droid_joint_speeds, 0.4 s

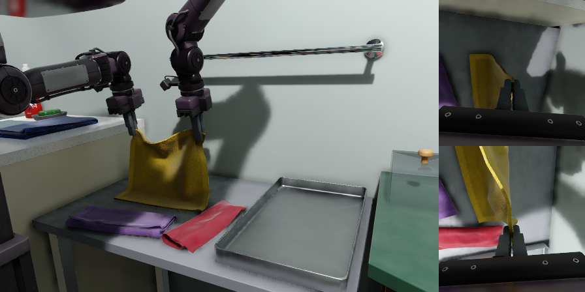R joints 86 1 -120 74 -56 -7 75, 511 19 912, 19 0 -98, 98 0 19, 3. L joints 4 -1 6 97 -5 -89 -92, 512 257 912, 20 0 -98, 98 -1 20, 3. Torso joints 870. Base. Camera -257 -432 1104, 86 44 -25, 44 -90 -4

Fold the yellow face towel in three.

[-0.09, -0.08, -0.03, -0.31, 0.05, 0.15, -0.17, 0.96, 0.16, 0.04, -0.04, -0.27, 0.01, 0.06, 0.03, 0.97, 0.000, 0.000, 0.000, 0.000]
